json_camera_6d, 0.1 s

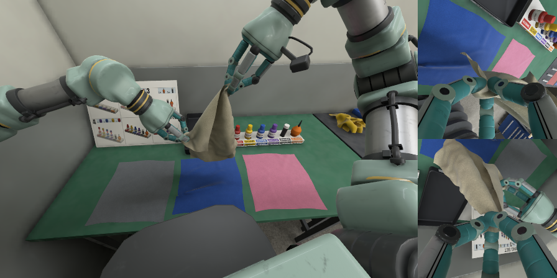R 57 -131 343, -49 58 65, -87 -29 -39, 0, tips 0 -5 147, 9 -2 149, 0 7 147. L -78 -6 450, 56 51 66, 32 -86 39, 1, tips 0 8 146, 7 -5 145, -7 -5 144. Base. Head -17 43. Camera 507, 0 -73 -68
{"right": {"position": [0.057, -0.131, 0.343], "rotation": [0.037, 0.756, -0.654, -0.873, -0.294, -0.389], "gripper": 0.000, "thumb": [0.000, -0.005, 0.147], "index": [0.009, -0.002, 0.149], "middle": [0.000, 0.007, 0.147]}, "left": {"position": [-0.078, -0.006, 0.450], "rotation": [-0.763, 0.007, 0.647, 0.322, -0.863, 0.390], "gripper": 0.001, "thumb": [0.000, 0.008, 0.146], "index": [0.007, -0.005, 0.145], "middle": [-0.007, -0.005, 0.144]}, "base": [0.000, 0.000, 0.000], "head": [-0.300, 0.750]}

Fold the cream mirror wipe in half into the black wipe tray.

{"right": {"position": [0.057, -0.131, 0.343], "rotation": [0.037, 0.756, -0.654, -0.873, -0.294, -0.389], "gripper": 0.046, "thumb": [0.000, 0.023, 0.127], "index": [-0.029, -0.017, 0.116], "middle": [0.031, -0.017, 0.114]}, "left": {"position": [-0.064, 0.001, 0.464], "rotation": [-0.751, 0.022, 0.660, 0.313, -0.868, 0.386], "gripper": 0.000, "thumb": [0.000, -0.001, 0.140], "index": [-0.006, 0.003, 0.137], "middle": [0.003, 0.001, 0.138]}, "base": [0.000, 0.000, 0.000], "head": [-0.302, 0.750]}
